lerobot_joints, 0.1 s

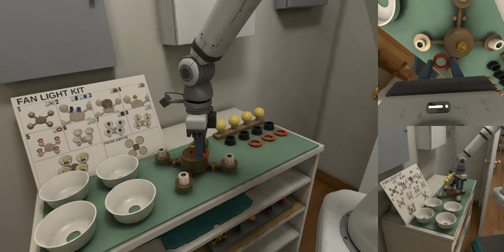R joints 9 17 124 -1 39 151, 474 -66 106, 1 -1 -100, 35 -94 1, 43. Torso joints 491. Base. Camera 216 378 429, 49 -76 -43, -85 -52 -7
{"j1.pos": 8.9, "j2.pos": 17.2, "j3.pos": 123.6, "j4.pos": -0.6, "j5.pos": 38.7, "j6.pos": 150.8, "grip.pos": 39, "t1.pos": 491.3, "forward.pos": 0.0, "left.pos": 0.0, "turn_left.pos": 0.0}

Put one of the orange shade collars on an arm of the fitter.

{"j1.pos": 1.6, "j2.pos": 18.3, "j3.pos": 121.7, "j4.pos": 0.4, "j5.pos": 39.7, "j6.pos": 154.9, "grip.pos": 38, "t1.pos": 491.3, "forward.pos": 0.0, "left.pos": 0.0, "turn_left.pos": 0.0}
